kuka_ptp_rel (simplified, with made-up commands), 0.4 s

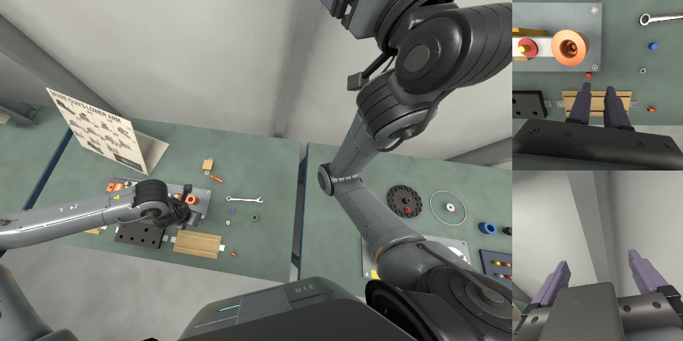R joints 43 5 -5 136 8 -97 -1, 538 -240 668, 99 0 -14, 0 -100 0, 94. L joints 85 48 -118 130 -67 -22 -44, 296 218 132, 0 0 -100, -52 -85 0, 24. Torso joints 582. Base. Camera 211 -11 827, 30 -7 -95, -21 -98 0

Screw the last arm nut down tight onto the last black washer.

R: PTP_REL {A1 0.02, A2 0.03, A3 -0.05, A4 0.00, A5 -0.01, A6 -0.02, A7 0.08}
L: PTP_REL {A1 -8.29, A2 -16.31, A3 -1.20, A4 -4.06, A5 0.35, A6 -7.46, A7 20.16}
